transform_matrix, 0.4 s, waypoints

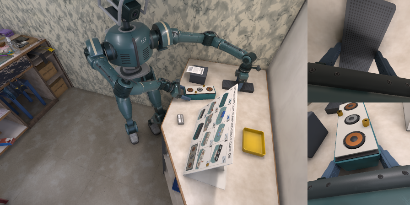R 329 267 17, 35 80 -49, 91 -40 0, 80. L 412 618 25, 0 0 -100, 78 -62 0, 80. Base. Camera 987 -227 830, -63 23 -74, 40 91 -6
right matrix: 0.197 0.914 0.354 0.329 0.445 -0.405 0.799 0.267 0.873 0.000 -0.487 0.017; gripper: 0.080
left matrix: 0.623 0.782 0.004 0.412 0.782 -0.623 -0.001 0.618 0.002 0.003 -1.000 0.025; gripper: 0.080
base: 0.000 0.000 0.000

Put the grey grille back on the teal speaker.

right matrix: 0.196 0.915 0.352 0.329 0.445 -0.403 0.799 0.267 0.874 0.000 -0.487 0.017; gripper: 0.070
left matrix: 0.620 0.785 0.007 0.411 0.785 -0.620 0.001 0.614 0.005 0.005 -1.000 0.043; gripper: 0.071
